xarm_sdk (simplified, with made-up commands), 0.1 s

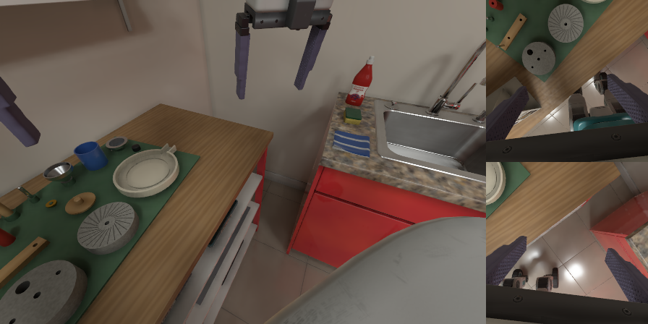R 466 -299 332, 20 -3 -98, -17 -99 0, 128. L 415 146 374, 0 0 -100, 0 -100 0, 128. Base. Head -30 43. Camera 142 -42 495, 63 -37 -68, -50 -87 0
right.set_servo_cartesian([465.9, -299.4, 331.7, -179.9, -11.7, -9.9])
right.set_gripper_position(850)
left.set_servo_cartesian([415.5, 146.1, 373.8, 179.9, -0.1, 0.0])
left.set_gripper_position(850)
base.move(0.0, 0.0, 0.0)
head.move(-30.1, 43.1)

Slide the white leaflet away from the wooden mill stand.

right.set_servo_cartesian([465.6, -299.4, 331.9, -179.9, -11.9, -9.9])
left.set_servo_cartesian([415.2, 146.1, 373.9, 180.1, -0.1, 0.0])
base.move(0.0, 0.0, 7.6)
